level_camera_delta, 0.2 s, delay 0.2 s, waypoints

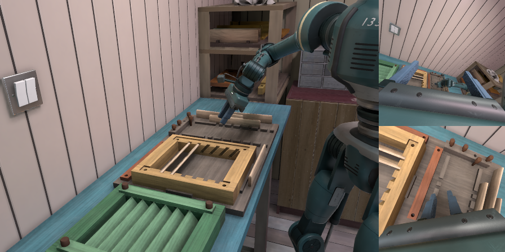R 109 421 1091, -49 86 15, -13 -24 96, 27. L 280 -45 700, -75 18 63, 55 -35 76, 110. Base. Camera 529, -1 38 92, 100 4 0

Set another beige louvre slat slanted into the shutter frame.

R528495559485530494500 L500500500 B500500500
